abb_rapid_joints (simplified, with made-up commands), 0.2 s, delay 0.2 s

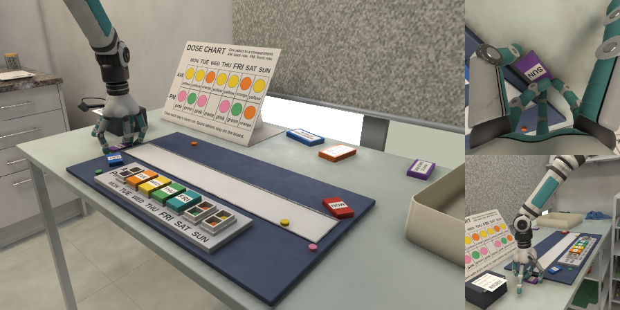R joints -43 74 64 -1 41 37, 541 446 15, 1 0 -100, 99 12 1, 61, tips 0 -63 147, 112 -37 130, 15 21 147, -15 21 147, 7 2 133. Torso joints 896. Base. Camera 151 -470 383, 61 69 -40, 75 -66 -1
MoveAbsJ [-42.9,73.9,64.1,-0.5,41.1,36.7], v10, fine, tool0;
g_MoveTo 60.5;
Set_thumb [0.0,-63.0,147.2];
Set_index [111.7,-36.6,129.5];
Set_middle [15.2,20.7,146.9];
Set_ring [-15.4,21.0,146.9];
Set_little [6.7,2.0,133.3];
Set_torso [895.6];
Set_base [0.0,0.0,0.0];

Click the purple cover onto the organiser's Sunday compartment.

g_MoveTo 35.5;
Set_thumb [0.0,-36.7,143.1];
Set_index [111.5,-36.3,128.7];
Set_middle [12.1,17.5,146.2];
Set_ring [-12.6,16.7,146.1];
Set_little [6.9,2.0,133.1];
Set_base [-0.2,-0.2,0.0];
